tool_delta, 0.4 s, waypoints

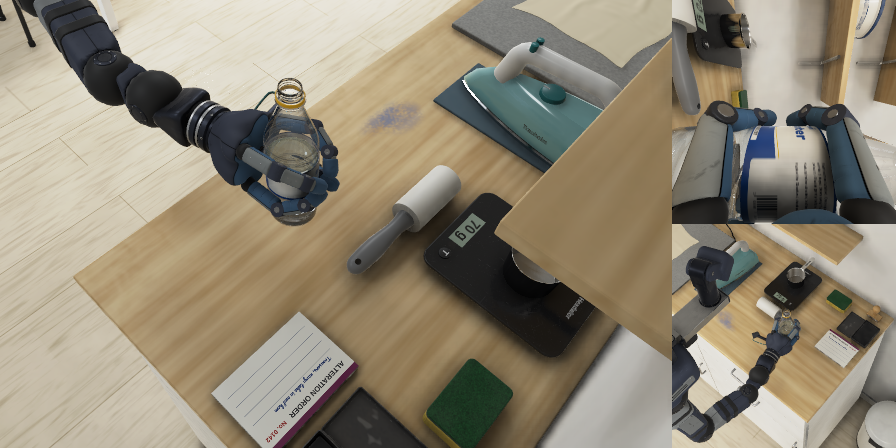R 15 503 386, 86 0 -51, -36 -71 -61, 20, tips 0 -23 140, 17 -2 139, -2 14 139, -12 0 138. Base. Camera 1597, 5 83 55, 100 -5 0

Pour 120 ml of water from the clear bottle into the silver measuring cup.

R500500501500500500484t499511494i492503497m506491496r509494496 B583560501
